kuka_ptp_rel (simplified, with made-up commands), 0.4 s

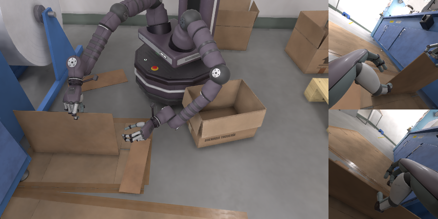R joints -30 88 -24 48 -94 -27 80, 763 265 299, 15 23 -96, 53 80 27, 27, tips 15 12 122, 15 72 122, 6 35 80, -9 32 71, -22 32 63. L joints 84 87 37 88 106 49 -133, 590 376 174, 83 -50 -26, -55 -82 -17, 43, tips 15 -13 140, 23 -71 140, 6 -71 141, -9 -32 70, -22 -32 63. Torso joints 7. Camera 822 1099 1081, -39 -59 -71, -84 55 0

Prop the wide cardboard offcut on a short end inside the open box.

R: GRIP(26.3)
L: PTP_REL {A1 -5.83, A2 2.96, A3 0.66, A4 -6.41, A5 0.75, A6 -2.10, A7 1.20}
L: GRIP(35.4)
L: SET_thumb({thumb_x 0.1, thumb_y 1.3, thumb_z 1.0})
L: SET_index({index_x 0.0, index_y 2.1, index_z 1.0})
L: SET_middle({middle_x 0.0, middle_y 2.2, middle_z 1.0})
